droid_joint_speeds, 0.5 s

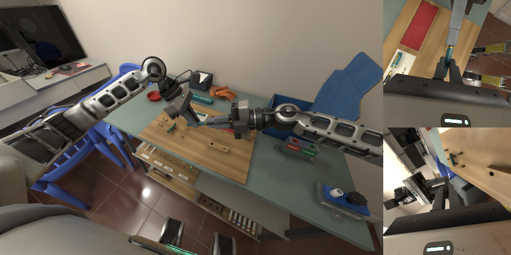R joints 72 41 -88 102 -44 30 32, 429 33 126, 0 94 -34, -19 -33 -92, 10. L joints 53 40 -47 107 -92 85 -36, 430 85 115, -1 -58 -82, -100 1 0, 12. Torso joints 359. Base. Head 14 47. Camera 117 20 431, 66 17 -73, 25 -97 0

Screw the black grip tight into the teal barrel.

[0.34, -0.02, -0.44, 0.00, 0.62, -0.14, 1.60, 1.00, 0.00, 0.00, 0.00, 0.00, 0.00, 0.00, 0.00, 1.00, 0.000, 0.000, 0.000, 0.000, 0.00, 0.00]
